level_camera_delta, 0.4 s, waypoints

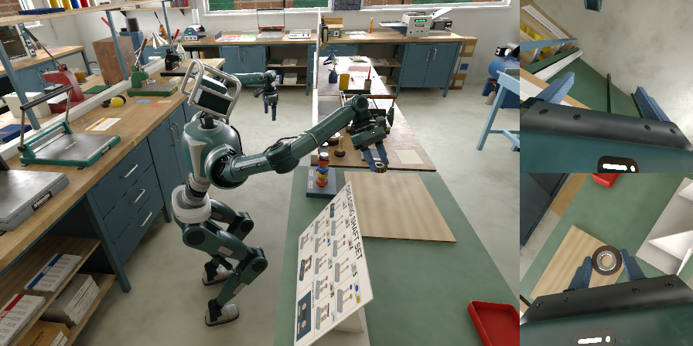R 373 532 859, 34 82 -47, -82 1 -58, 51. L 31 646 1615, 0 100 0, -32 0 95, 110. Base. Camera 807, -2 54 84, 100 4 0

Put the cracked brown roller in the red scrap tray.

R499500500500500500488 L500500500 B477478516
